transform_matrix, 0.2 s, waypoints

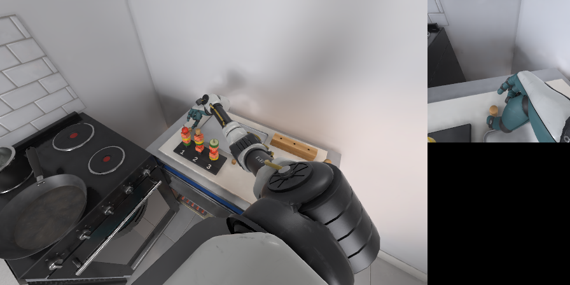R 610 -401 71, 14 56 -82, 97 -25 0, 32, tips 15 14 125, 15 79 126, 6 44 74, -10 40 66, -21 39 59. Base. Head -43 50. Camera 49 -58 688, 47 -43 -77, -68 -73 0
matrix: 0.203 0.969 0.142 0.610 0.790 -0.248 0.561 -0.401 0.579 -0.002 -0.815 0.071; gripper: 0.032; thumb: 0.015 0.014 0.125; index: 0.015 0.079 0.126; middle: 0.006 0.044 0.074; ring: -0.010 0.040 0.066; little: -0.021 0.039 0.059
base: 0.000 0.000 0.000
head: -0.745 0.880

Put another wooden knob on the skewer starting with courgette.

matrix: 0.204 0.968 0.144 0.611 0.792 -0.249 0.557 -0.401 0.576 0.000 -0.818 0.070; gripper: 0.033; thumb: 0.015 0.013 0.124; ring: -0.010 0.040 0.065
